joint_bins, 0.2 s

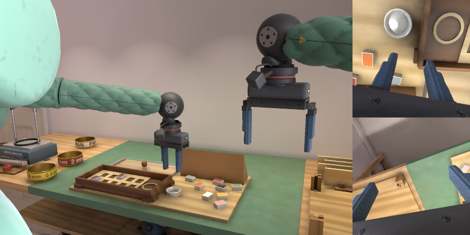R joints 118 46 -90 118 -63 99 -106, 604 -147 266, 0 0 -100, 0 100 0, 110. L joints 117 45 -115 104 107 -81 51, 772 233 87, -1 0 -100, 2 100 0, 42. Torso joints 448. Camera 6 -296 437, 82 54 -19, 55 -84 -3

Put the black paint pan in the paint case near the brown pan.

128 128 128 128 128 128 128 255 125 111 130 119 130 132 128 98 128
